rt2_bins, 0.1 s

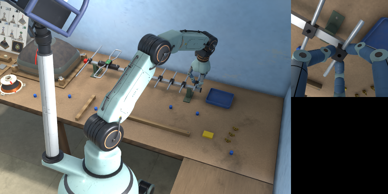R 541 -225 838, 0 7 -100, 1 -100 -7, 22, tips 0 -15 146, 18 11 146, -18 11 146. Base. Camera -751 -471 1915, 68 28 -68, 38 -92 0

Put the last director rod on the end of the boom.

0 128 128 127 128 127 127 241 128 128 128 128 128 128 128 128 128 128 128 128
